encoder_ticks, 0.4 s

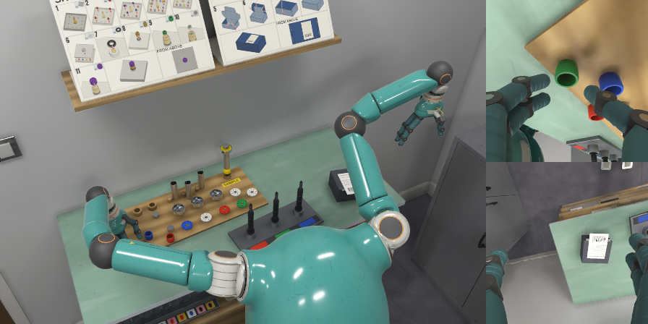R joints 134 23 78 88 61 115 -5, 341 -491 405, 0 0 -100, 0 100 0, 126, tips 0 -75 146, 12 74 147, -12 74 147. L joints 72 88 -70 72 -57 85 -27, 446 470 57, -16 -37 -91, 92 -39 0, 36, tips 0 27 146, 12 -26 146, -12 -26 146. Torso joints 450. Base. Camera -671 374 1376, 72 -19 -67, -26 -96 -1
3569,2309,2940,3052,2740,3354,1997,126,0,-75,146,12,74,147,-12,74,147,2873,3050,1252,2864,1396,3020,1744,36,0,27,146,12,-26,146,-12,-26,146,450,0,0,2048

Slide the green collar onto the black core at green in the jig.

3569,2309,2940,3052,2740,3354,1996,126,0,-75,146,12,74,147,-12,74,147,2852,3027,1248,2848,1391,3000,1729,37,0,28,145,12,-26,146,-12,-26,146,450,0,0,2048
